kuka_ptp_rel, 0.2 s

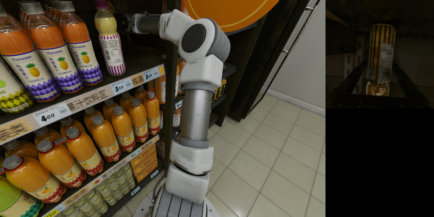R joints -118 -38 -119 75 156 -5 172, 732 -254 1200, 98 -6 -18, 6 100 0, 80. Torso joints 155. Camera -17 83 1340, 56 -51 -65, -67 -74 0

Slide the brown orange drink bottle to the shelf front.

PTP_REL {A1 -1.12, A2 -0.52, A3 -0.69, A4 -1.21, A5 -0.18, A6 -0.38, A7 0.02}
